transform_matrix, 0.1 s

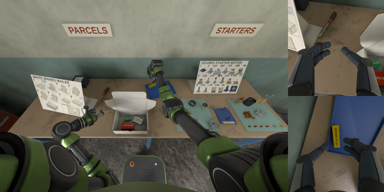R 793 -81 947, 8 -12 -99, -85 -53 0, 38, tips 0 -28 145, 12 27 147, -12 27 146. L 431 329 985, 78 4 -63, 3 -100 -2, 27, tips 0 23 145, 12 -21 146, -12 -22 146. Base. Head 0 53. Camera 108 1 1589, 60 0 -80, 0 -100 0
right matrix: 0.529 -0.845 0.076 0.793 -0.837 -0.534 -0.120 -0.081 0.142 0.000 -0.990 0.947; gripper: 0.038; thumb: 0.000 -0.028 0.145; index: 0.012 0.027 0.147; middle: -0.012 0.027 0.146
left matrix: 0.627 0.034 0.779 0.431 0.004 -0.999 0.041 0.329 0.779 -0.023 -0.626 0.985; gripper: 0.027; thumb: 0.000 0.023 0.145; index: 0.012 -0.021 0.146; middle: -0.012 -0.022 0.146
base: 0.000 0.000 0.000
head: 0.000 0.919

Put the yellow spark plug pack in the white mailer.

right matrix: 0.529 -0.845 0.077 0.793 -0.836 -0.535 -0.120 -0.081 0.143 -0.001 -0.990 0.940; gripper: 0.037; thumb: 0.000 -0.028 0.146
left matrix: 0.627 0.034 0.778 0.431 0.003 -0.999 0.041 0.329 0.779 -0.023 -0.626 0.985; thumb: 0.000 0.022 0.145
